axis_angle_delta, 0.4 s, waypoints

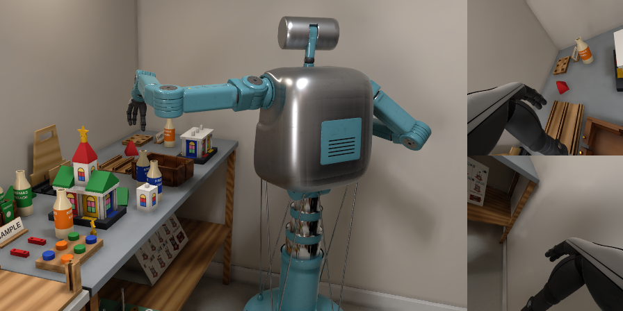R 249 -350 0, -9 0 -100, 100 0 -9, 96, tips 15 -12 123, 21 106 124, 4 106 125. L 448 519 196, 1 0 -100, -100 -10 -1, 82, tips 15 2 125, 21 -95 126, 4 -95 126. Base. Camera -1279 1075 664, 82 -48 -31, -49 -87 4

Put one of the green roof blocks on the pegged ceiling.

right position: 0.0 0.0 0.0
left position: -9.9 8.4 0.0; rotation: 0.00 0.02 1.00 28.6; thumb: 0.0 0.0 0.0; index: 0.0 0.0 0.0; middle: 0.0 0.0 0.0
base: 0.0 0.0 0.0
